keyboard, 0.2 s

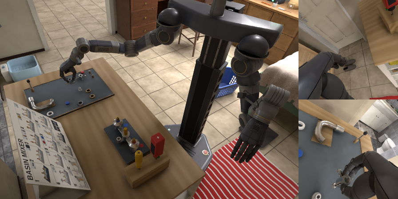R -449 770 953, 0 100 0, -98 0 -21, 17, tips 15 31 123, 24 62 125, 6 62 124, -10 41 57, -22 41 51. L 392 676 442, 0 100 0, 62 0 78, 96, tips 15 12 123, 21 -106 124, 4 -106 125, -13 -107 122, -28 -104 102. Base. Camera 1693, 3 70 72, 100 -4 0

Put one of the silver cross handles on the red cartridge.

R> d32 r9 s34 q5 x15 ring 0 1 -1
